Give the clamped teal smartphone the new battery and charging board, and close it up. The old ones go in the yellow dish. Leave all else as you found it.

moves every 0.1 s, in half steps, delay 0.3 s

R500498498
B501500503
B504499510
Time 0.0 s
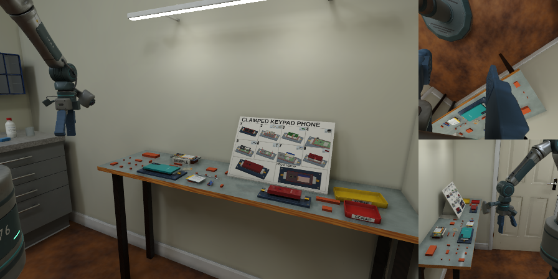C512 R351552500499600500484500599090e348425427

B509498520
B514497530
B519497540
B522497549
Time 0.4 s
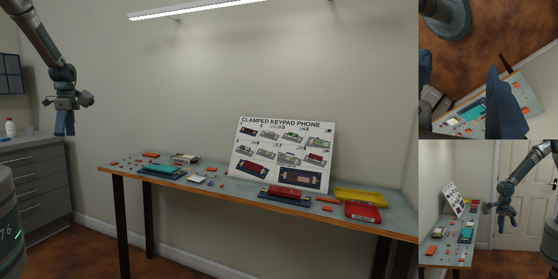C512 R349552500499600500483500598090e348425427

R500498498 B526496557
B529495564
B532495570
B534496574
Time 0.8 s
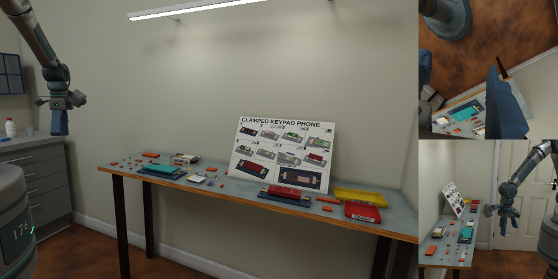C512 R341552501499600500470500596090e348425428

B536495578
B537495581
B538495582
B537495582
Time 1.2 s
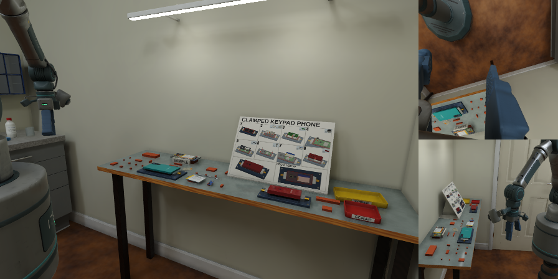C512 R328552500499600500451500587090e350425430

B537495581
B535496578
B534496573
B531496568
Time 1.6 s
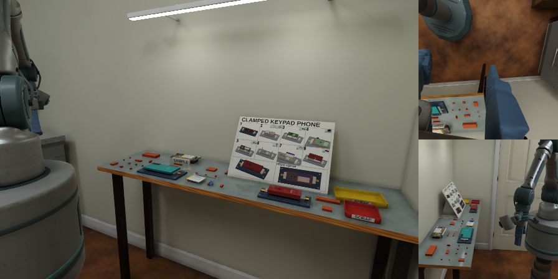C512 R312552495499600499431500573090e351425432

B528495561
B524496554
B521497546
B517497537
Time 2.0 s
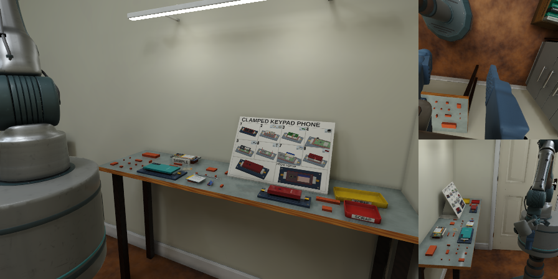C512 R300552488500600499418500557090e351425435

B512498527
B507499517
hold
hold
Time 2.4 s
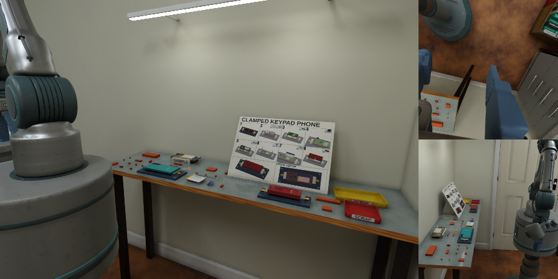C512 R294552482500600499411500546090e351425436

hold
R549490496503508495500 B500500501
R594484496504514493500
R616480494506518492500
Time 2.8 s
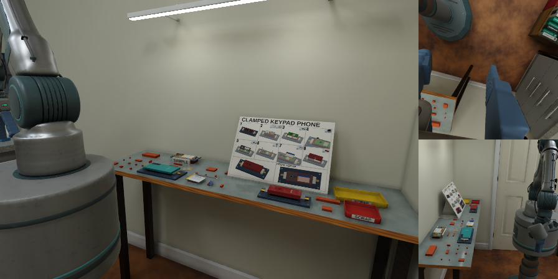C512 R293552481500600499410500544090e351425436

R614480495506518490500
R612482495505518488500
R612482495505518488500
R612480495507520488500
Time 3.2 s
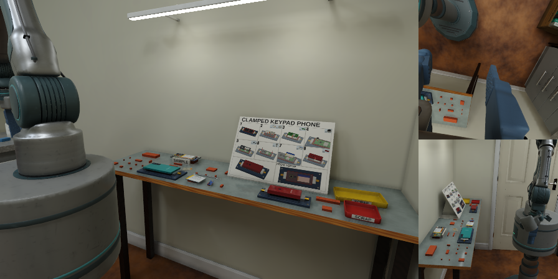C512 R311549480504600502415502553090e359420433

R614480495507520488500
R614480495505518486500
R614480495505518486500
R613480497505518488500
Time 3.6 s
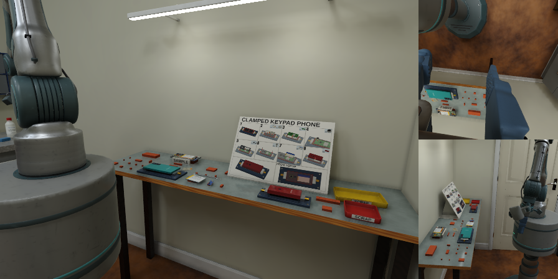C512 R335546480512599505424505564090e371414427

R614482495507518488500
R614482495507518486500
R612480495505518486500
R612480495505518488500
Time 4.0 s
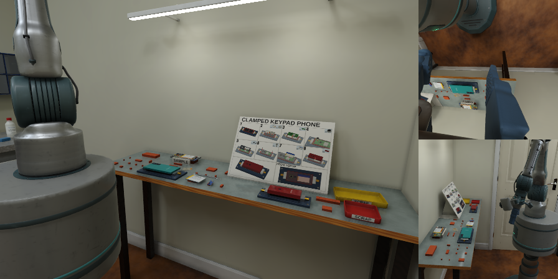C512 R359542480520598507433508574090e382410421

R614480495507518488500
R614478493507520488500
R612478495505520486500
R612480495505518486500
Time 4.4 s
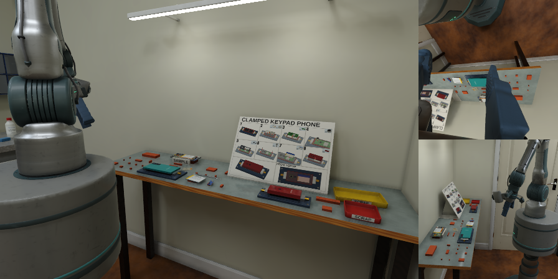C512 R383539479528596507444510582090e390408414

R612480495507518486500
R612478495507518486500
R612478495507518486500
R613480497505518486500
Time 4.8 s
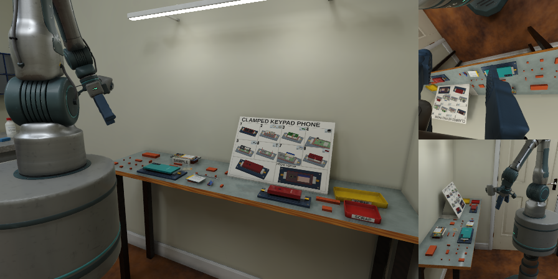C512 R403535479534594506456510589090e394408408

R612478495505518488500
R613478497507518488500
R612478495507518486500
R612478495505518486500
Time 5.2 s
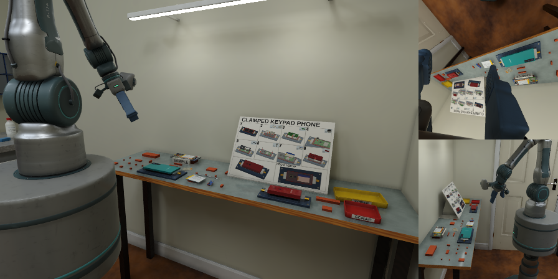C512 R430531478543590505470509595090e396408405

R613478497505518486500
R613478497505520486500
R612478495507520486500
R612478495507518486500
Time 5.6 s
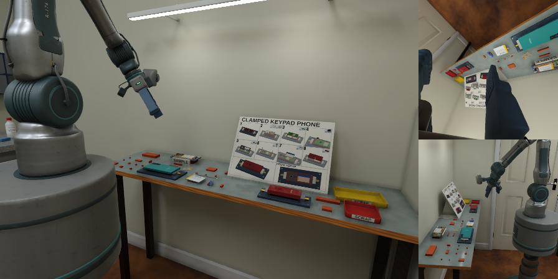C512 R451528477549587503482507598090e398408408

R612478495505518488500
R613478497505518488500
R604478497505518486500
R567484498
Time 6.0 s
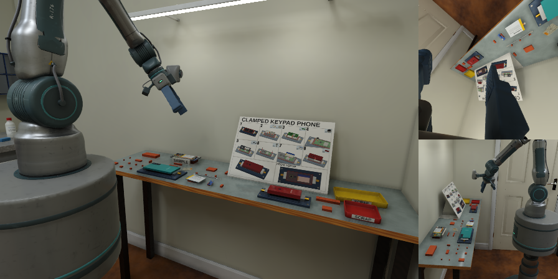C512 R478524476556583499498503600090e403408414

hold
hold
hold
hold
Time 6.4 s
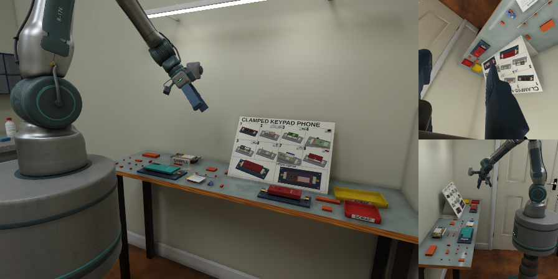C512 R496521476560580495508500600090e410410420

hold
R500496498
hold
hold
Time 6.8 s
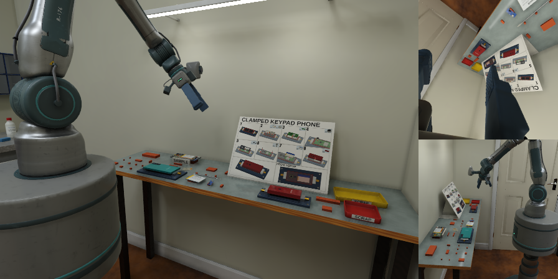C512 R496521476561579495508500600090e410410420

hold
R487500507496486501500
R477502514491472504500
R469504516489464505500
R469504516489464505500
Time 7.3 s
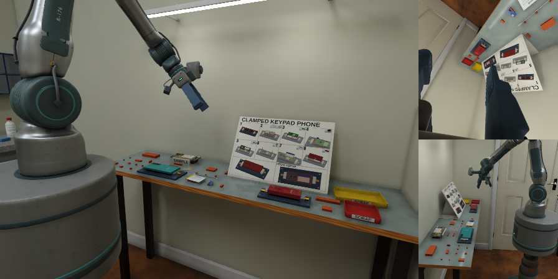C512 R496520476561579495507501600090e410410420

R471504515489464507500
R471504517489464507500
R471506515489464507500
R471506515489464505500
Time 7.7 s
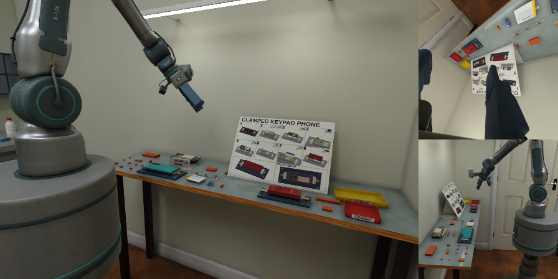C512 R490522480559581504481509598090e407409417

R471504515489466505500
R471504515489466507500
R471506515489464507500
R471506515489464505500
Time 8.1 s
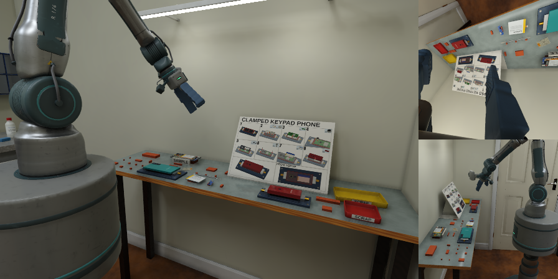C512 R484523484553584512455516588090e406409415

R469504516489464505500
R468504514489464507500
R470504513489464507500
R470506513487464505500
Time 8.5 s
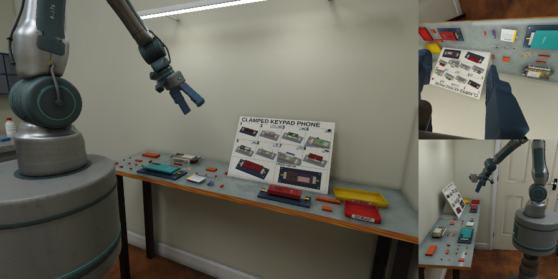C512 R478525488546587518434520572090e405409414

R471506515487464505500
R471504515489466507500
R470504513489466507500
R470504511489464505500
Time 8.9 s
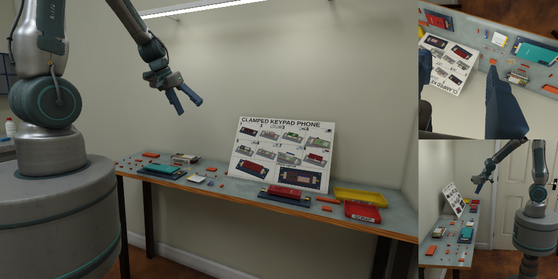C512 R472526491537590521416523550090e405409414

R470506513489464505500
R470506513489464505500
R470504513487464507500
R470504513487464507500
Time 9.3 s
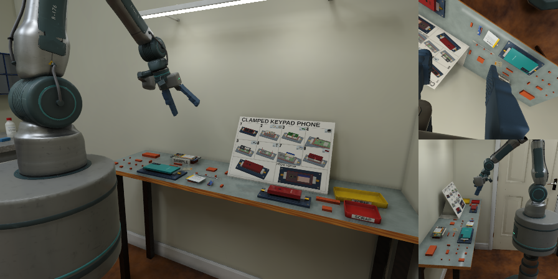C512 R466527494528593522406523525090e405409416

R470504513489464505500
R470504511489464505500
R470504511489464507500
R472504513489466507500
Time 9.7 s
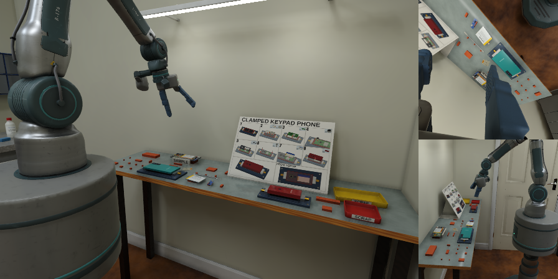C512 R459529498518596520402519497090e407410419

R472504513489466505500
R470504511487464505500
R470504511489464505500
R472504511489466505500
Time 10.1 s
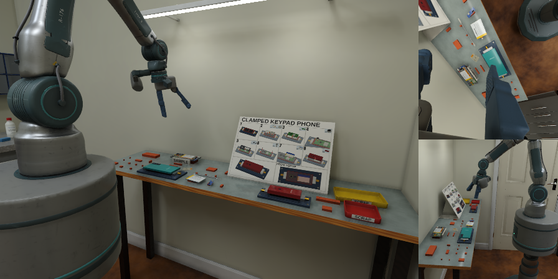C512 R453530500510598516406514470090e408410422

R472504511489466507500
R472504511489464507500
R474504511489464505500
R472502511487464505500
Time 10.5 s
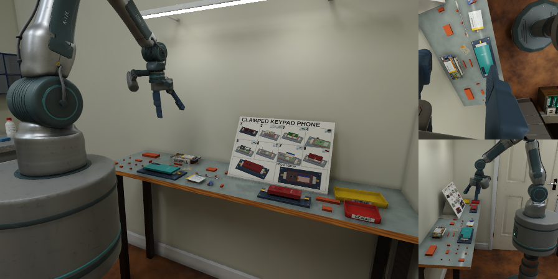C512 R447532503504600509417508445090e409412427

R472502511487466505500
R472504511489466505500
R474504511489466505500
R476502510489468507500
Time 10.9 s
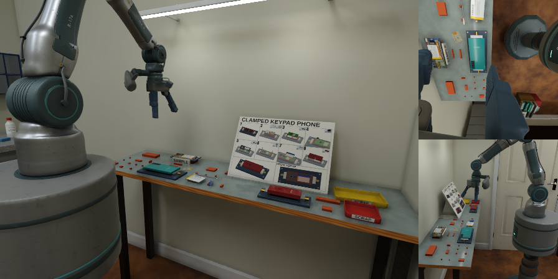C512 R441533506498600500434499425090e410414433

R483502506493480504500
hold
hold
hold
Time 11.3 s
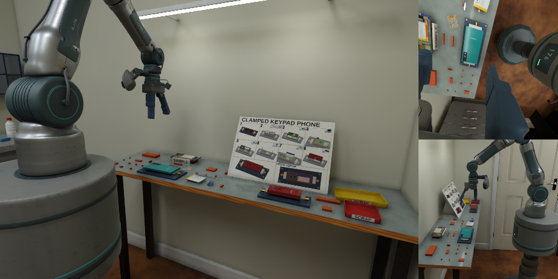C512 R436534509495599491454490412090e410416439

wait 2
R500500498
R500508498e503512503
R500522498e502526501
R500534498e502540501
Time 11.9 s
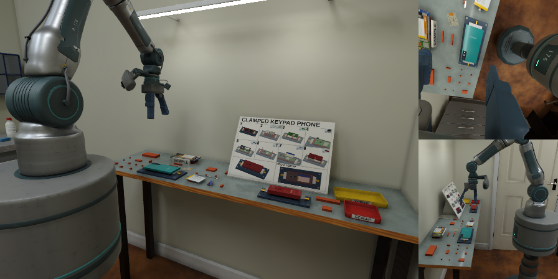C512 R436534509496599491455490411090e410416440

R500542498e503546503
R500550498e504548507
R500550498e504546507
R500544498e503544505
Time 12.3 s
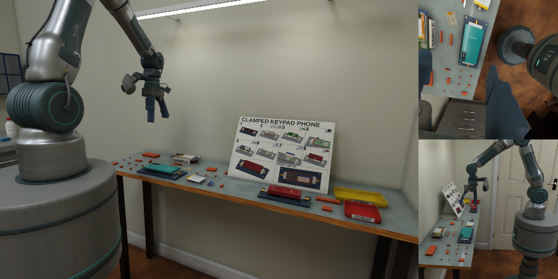C512 R436539509496599491455490411090e410421440

R500540498e502542501
R499540496e500544502
R500540498e500544502
R500540498e503544503
